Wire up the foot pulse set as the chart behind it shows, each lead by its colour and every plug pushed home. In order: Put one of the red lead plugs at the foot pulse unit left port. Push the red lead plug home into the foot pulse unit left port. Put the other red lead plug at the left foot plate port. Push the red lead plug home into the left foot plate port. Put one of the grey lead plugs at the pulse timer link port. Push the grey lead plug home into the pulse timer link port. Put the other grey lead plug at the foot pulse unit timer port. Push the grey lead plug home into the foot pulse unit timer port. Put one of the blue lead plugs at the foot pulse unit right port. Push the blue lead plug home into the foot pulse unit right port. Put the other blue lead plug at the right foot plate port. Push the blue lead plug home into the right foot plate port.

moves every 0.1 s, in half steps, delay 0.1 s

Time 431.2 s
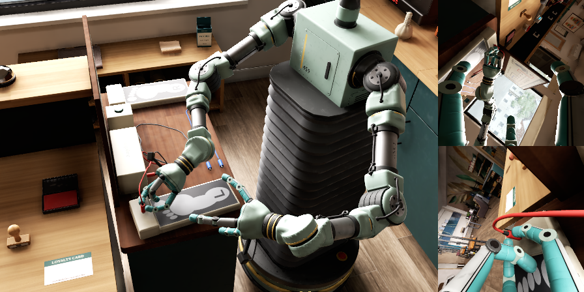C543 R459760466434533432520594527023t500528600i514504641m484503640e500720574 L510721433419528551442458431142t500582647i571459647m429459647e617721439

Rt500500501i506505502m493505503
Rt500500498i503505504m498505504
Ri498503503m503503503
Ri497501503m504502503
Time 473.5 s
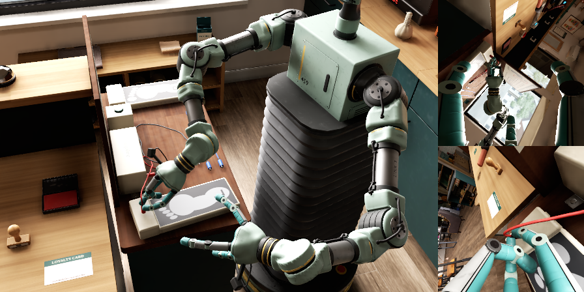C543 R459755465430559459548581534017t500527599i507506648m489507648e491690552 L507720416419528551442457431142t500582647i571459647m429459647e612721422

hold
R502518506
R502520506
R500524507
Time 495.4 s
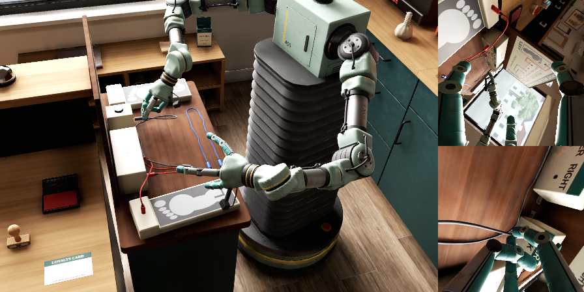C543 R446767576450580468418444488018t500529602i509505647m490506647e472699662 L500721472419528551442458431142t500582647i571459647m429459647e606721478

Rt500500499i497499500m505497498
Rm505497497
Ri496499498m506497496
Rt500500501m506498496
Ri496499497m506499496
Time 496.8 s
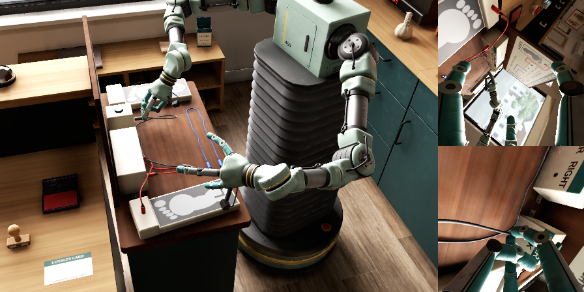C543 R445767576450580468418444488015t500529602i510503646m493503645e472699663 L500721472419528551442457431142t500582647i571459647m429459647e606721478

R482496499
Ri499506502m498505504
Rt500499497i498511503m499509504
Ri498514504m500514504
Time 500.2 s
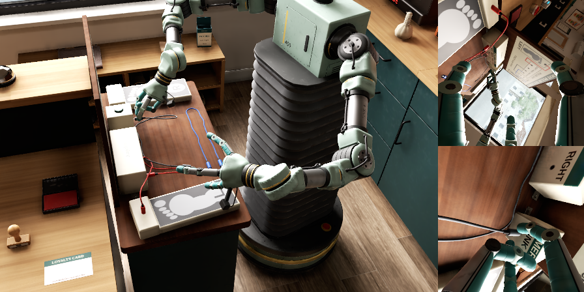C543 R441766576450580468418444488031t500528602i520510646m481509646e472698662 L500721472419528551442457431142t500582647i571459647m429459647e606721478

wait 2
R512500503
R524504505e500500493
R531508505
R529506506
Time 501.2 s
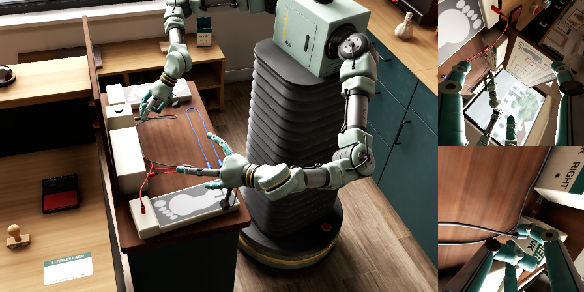C543 R445768576450580468418444488031t500528602i518510646m481510646e472699662 L500721472419528551442457431142t500582647i571459647m429459647e606721478

Rm500501500
hold
Ri493496501m507497501
hold
Ri493496500m507496501
Ri494497499m506497499
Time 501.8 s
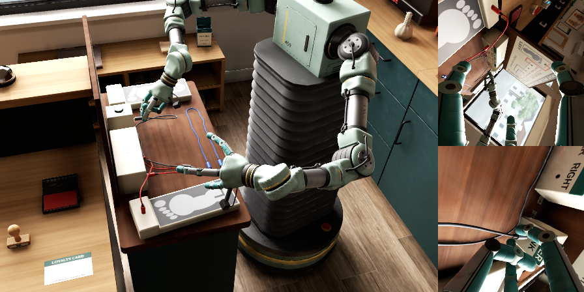C543 R446768576450580468418444488025t500528602i514508648m486508647e472699662 L500721472419528551442458431142t500582647i571459647m429459647e606721478

hold
hold
Ri498499499m503498499
Ri497498499m505497499
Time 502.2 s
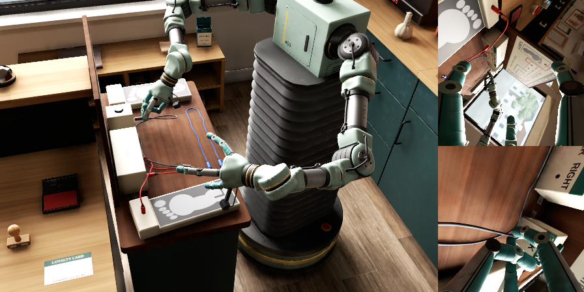C543 R446768576450580468418444488018t500528602i510505647m490506647e472699662 L500721472419528551442458431142t500582647i571459647m429459647e606721478

Rt500500498i496498498m506496498
Rt500500497i494498497m507496497
Ri493498497m507496497
Ri492499497m507497496
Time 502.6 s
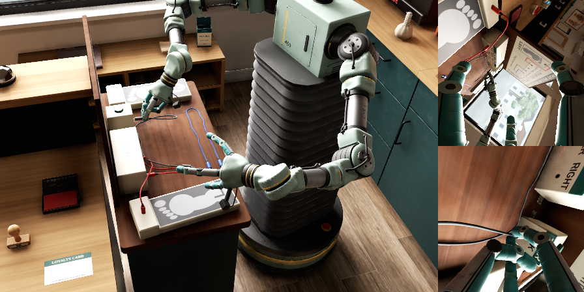C543 R446768576450580468418444488017t500528600i510505647m491505647e472699662 L500721472419528551442458431142t500582647i571459647m429459647e606721478

hold
hold
R501496504
R499496506
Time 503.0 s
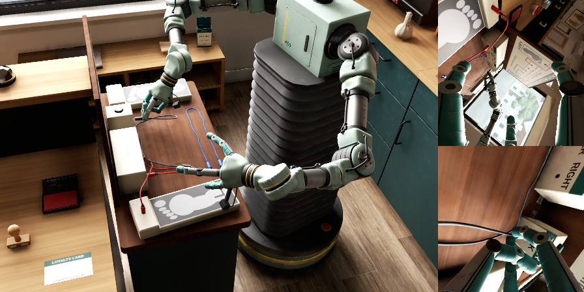C543 R446768576450580468418444488016t500528599i509505647m491504647e472699662 L500721472419528551442458431142t500582647i571459647m429459647e606721478

R495494504
R492494503
R488496501
R486496501
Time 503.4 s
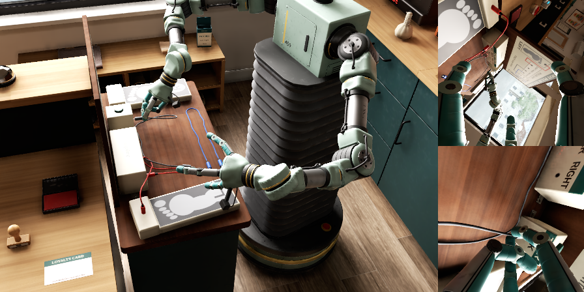C543 R445768576450580468418444488016t500528599i509503647m491503647e472698663 L500721472419528551442457431142t500582647i571459647m429459647e606721478

R483496500
R483496500i500505500m501506500
R484496499t500500501i500510501m502510501
Ri500514501m502513501
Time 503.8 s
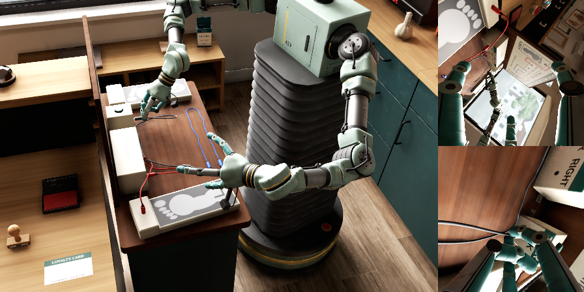C543 R444768576450580468418444488015t500528599i509500646m490501646e472698663 L500721472419528551442457431142t500582647i571459647m429459647e606721478

Rt500500502i500515503m502513502
Ri500515503m502513502
Rt500500502i497513503m503513503
hold
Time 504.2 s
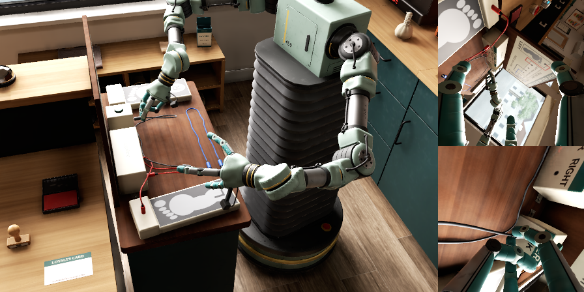C543 R444768576451581468418445487017t500528601i510505646m491505646e472698662 L500720472419528551442457431142t500582647i571459647m429459647e606721478

hold
R488498501
hold
Rt500499498i508504500m493504500
Rt500500498i507504499
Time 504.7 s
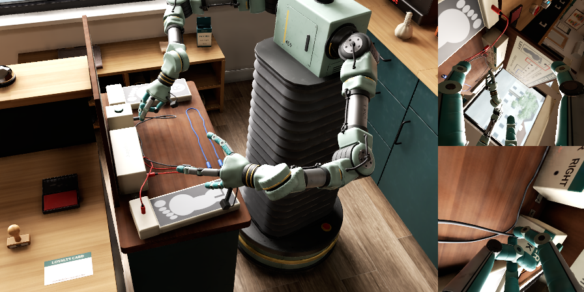C543 R444768576451581468418445487020t500528602i510508648m491508648e472698662 L500721472419528551442457431142t500582647i571459647m429459647e605721478

Rt500500499m493504499
Ri506508500m493505500
Rt500500501i503503500m496502500
Rt500500502i502500500m497500500
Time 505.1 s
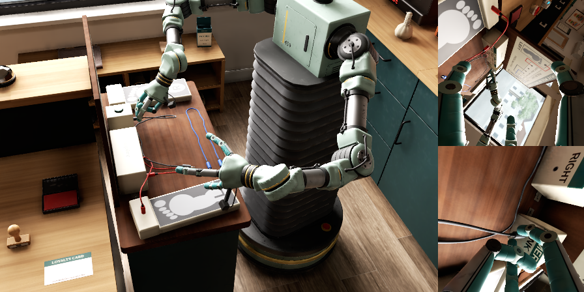C543 R441768576450580468418444488030t500528601i517512647m484512647e472698662 L499721471419528551442458431142t500582647i571459647m429459647e606721478

Ri500498500
Ri500498500
Rm499499499
Ri501499499
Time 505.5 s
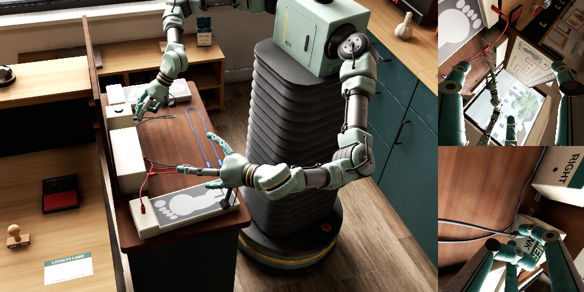C543 R442767576450580468418444488033t500528603i519512647m481512648e472698662 L500721472419528551442457431142t500582647i571459647m429459647e606721478

hold
hold
hold
R508478501
R518458497
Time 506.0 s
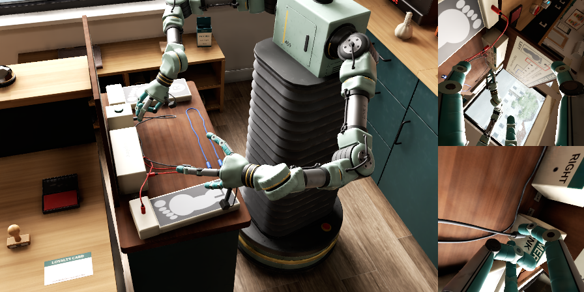C543 R442768576450580468418444488033t500528603i520511646m480511647e472698662 L500721472419528551442457431142t500582647i571459647m429459647e606721478

R530432477503500500500
R543420453508500501500
R552418419512500503500e494442395
R557430393514500505500e502446362
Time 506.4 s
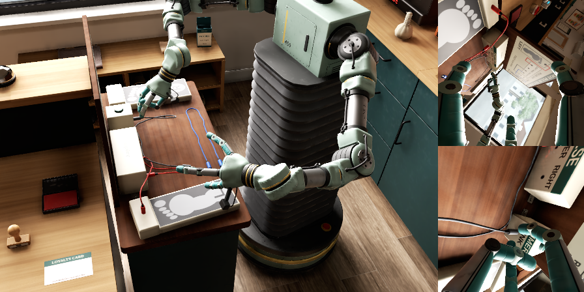C543 R445760573450580469418444487033t500528603i520512646m480511647e471694660 L500721472419528551442457431142t500582647i571459647m429459647e606721478

R558454374516500505500e512458339 Le494494502
R559478364516500505500e527476328 Le496494501
R557506363515500504500e542498322
R554528365514500505500
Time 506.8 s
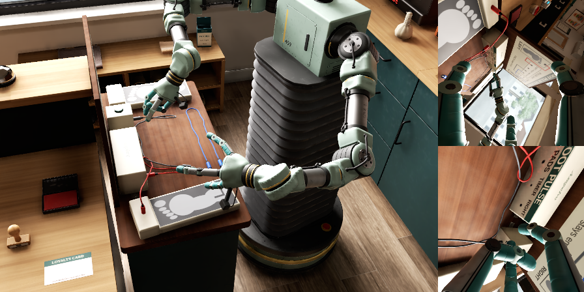C543 R454752555448582475420443482033t500528603i520512646m480511647e472686637 L500721472419528551442458431142t500582647i571459647m429459647e606721478

R548546377514500505500
R541556395511498504500
R530556423508498504500
R522550449
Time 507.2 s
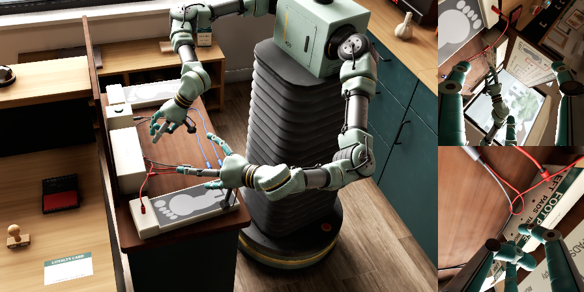C543 R461758535446582482421443478033t500528603i520512646m480511647e481690613 L500721471419528551442458431142t500582647i571459647m429459647e606721478

R513532473
R507516490500500500500
hold
hold
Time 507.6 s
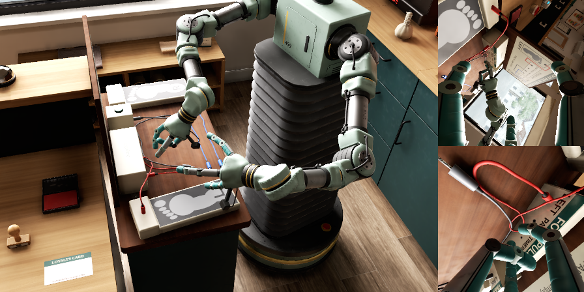C543 R464764528445582483422443476033t500528603i520512646m480511647e486695605 L500721472419528551442458431142t500582647i571459647m429459647e606721478

hold
hold
R500514503
R501532504
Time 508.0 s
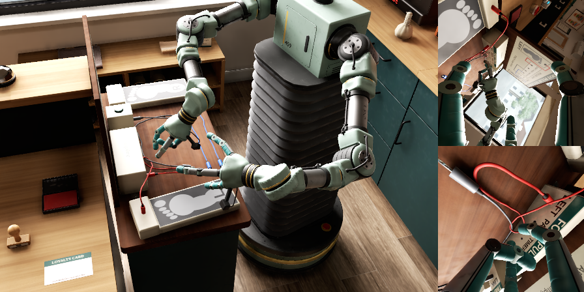C543 R464765528445582483421443476033t500528603i520512646m480511647e486695605 L500721472419528551442458431142t500582647i571459647m429459647e606721478

R501548504
R501550504
R502544503
R502534503
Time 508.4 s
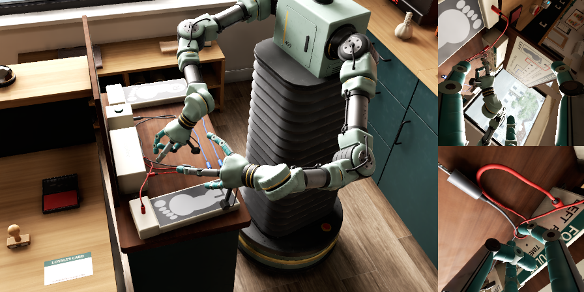C543 R464771528446582483421443476033t500528603i520512646m480511647e487700605 L500721472419528551442458431142t500582647i571459647m429459647e606721478

R502520509
R501510514
R501502532
R505500546
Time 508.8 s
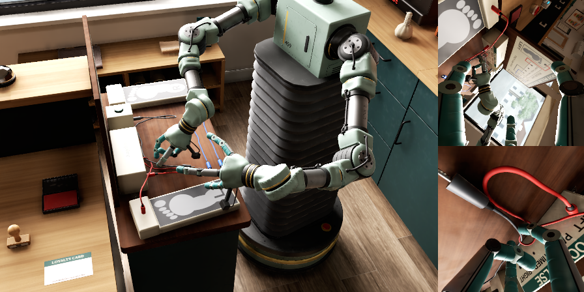C543 R464775529445582483421443476033t500528603i520512646m480511647e487703605 L500721472419528551442458431142t500582647i571459647m429459647e606721478

R509498563
R518496571e472490546
R529496576e471484549
R541496575
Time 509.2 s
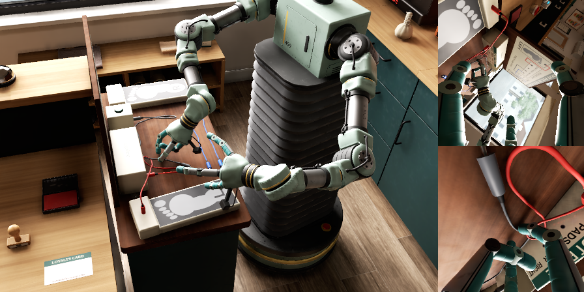C543 R465776536445582483421443476034t500528603i520512646m480511647e483702611 L500721472419528551442458431142t500582647i571459647m429459647e606721478

R553498571
R563498565
R569498559
R571498549
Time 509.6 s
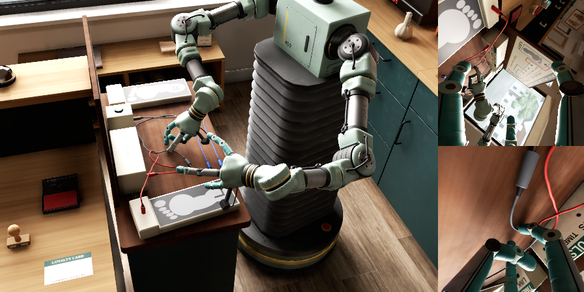C543 R472776547445582483421443476034t500528603i520512646m480511647e480700618 L500721472419528551442458431142t500582647i571459647m429459647e606721478

R567498540
R560498530
R547496520
R532496513
